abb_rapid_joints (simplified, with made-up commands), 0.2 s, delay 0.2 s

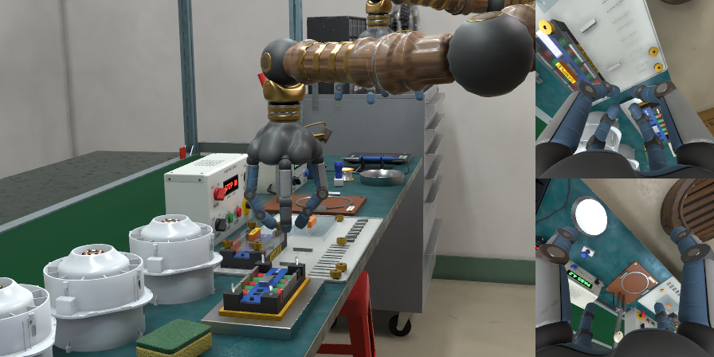R joints 64 89 -84 112 91 -96 -42, 621 -348 275, 0 0 -100, 0 100 0, 195, tips 0 -110 179, 109 0 179, 0 109 179, -109 0 179. L joints 65 75 -93 102 74 -89 55, 659 396 107, 1 0 -100, -95 -30 -1, 31, tips 0 26 179, 26 0 179, 0 -25 179, -26 0 179. Torso joints 291. Base. Camera 272 1627 426, 32 -93 -18, -95 -32 -3
T_ROB_R: MoveAbsJ [64.2,88.8,-83.6,112.3,91.2,-96.3,-41.9], v10, fine, tool0;
T_ROB_R: g_MoveTo 195.4;
T_ROB_R: Set_thumb [0.0,-109.6,178.9];
T_ROB_R: Set_index [109.4,0.0,179.0];
T_ROB_R: Set_middle [0.0,109.4,179.0];
T_ROB_R: Set_ring [-109.4,0.0,179.0];
T_ROB_L: MoveAbsJ [65.1,75.3,-93.2,102.4,74.3,-89.4,55.1], v10, fine, tool0;
T_ROB_L: g_MoveTo 31.5;
T_ROB_L: Set_thumb [0.0,25.9,178.7];
T_ROB_L: Set_index [25.7,0.2,178.8];
T_ROB_L: Set_middle [0.0,-25.2,178.7];
T_ROB_L: Set_ring [-25.7,0.3,178.6];
Set_torso [290.6];
Set_base [0.0,0.0,0.0];

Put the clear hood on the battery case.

T_ROB_L: MoveAbsJ [56.4,73.2,-91.7,103.3,73.0,-91.9,72.9], v300, fine, tool0;
T_ROB_L: g_MoveTo 32.0;
T_ROB_L: Set_thumb [0.0,26.0,178.7];
T_ROB_L: Set_index [25.8,0.2,178.8];
T_ROB_L: Set_middle [0.0,-25.6,178.8];
T_ROB_L: Set_ring [-25.5,0.3,179.4];
Set_base [0.0,-0.2,0.0];
